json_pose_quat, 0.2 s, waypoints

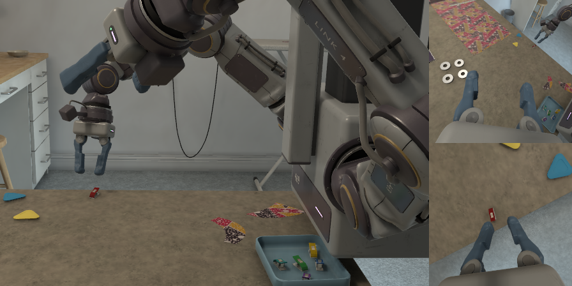R 468 -234 51, 9 34 -94, 96 -27 0, 24. L 373 276 310, 53 -57 -62, -77 -63 -8, 72. Base. Camera 308 877 405, -8 -96 -26, -100 7 3
{"right": {"position": [0.468, -0.234, 0.051], "rotation": [0.109, -0.783, -0.596, -0.140], "gripper": 0.024}, "left": {"position": [0.373, 0.276, 0.310], "rotation": [0.152, 0.806, -0.404, 0.406], "gripper": 0.072}, "base": [0.000, 0.000, 0.000]}

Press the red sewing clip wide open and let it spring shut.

{"right": {"position": [0.472, -0.227, 0.035], "rotation": [0.108, -0.783, -0.596, -0.141]}, "left": {"position": [0.372, 0.276, 0.310]}}
